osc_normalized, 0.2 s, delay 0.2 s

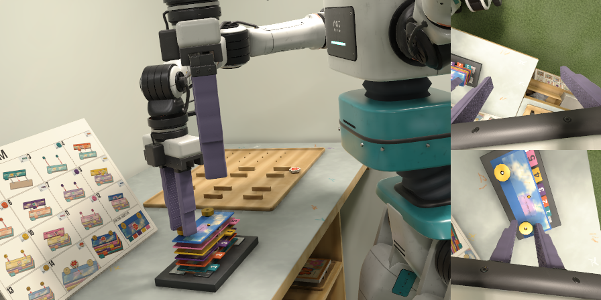R 486 118 98, 0 0 -100, -52 85 0, 33. L 426 397 290, 0 0 -100, 0 100 0, 128. Base. Camera 447 1102 462, -5 -97 -23, -99 8 -11

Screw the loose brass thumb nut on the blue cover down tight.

[-0.002, -0.001, 0.000, 0.000, 0.001, -0.163, 0.71, 0.000, 0.000, 0.000, 0.000, 0.000, 0.000, -1.00, 0.000, 0.000, 0.000]
